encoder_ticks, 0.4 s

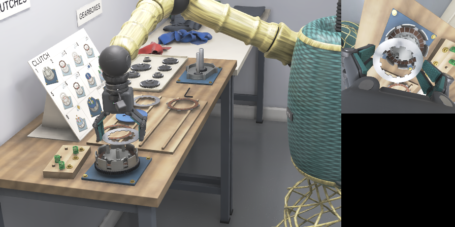R joints 116 11 71 86 118 80 -10, 740 145 94, -1 -1 -100, 98 -19 -1, 109. Torso joints 485. Base. Camera 713 1639 793, -7 -92 -39, -100 9 -3
3373,2169,2852,3032,3386,2953,1929,109,485,0,0,2048

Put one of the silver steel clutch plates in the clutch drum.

3356,2137,2853,2985,3378,2953,1898,99,485,0,0,2048
